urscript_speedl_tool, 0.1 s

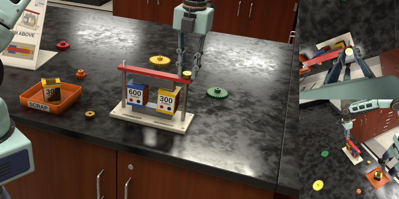R 132 463 1021, 0 100 0, 91 0 -42, 27. Base. Camera 649, 2 48 87, 100 -5 0

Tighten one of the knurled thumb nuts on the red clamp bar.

speedl(in_tool([0.000, 0.000, 0.000, 0.00, 0.00, 0.00]), a=5)
rq_move(254)
set_base([0.000, 0.000, 0.00])
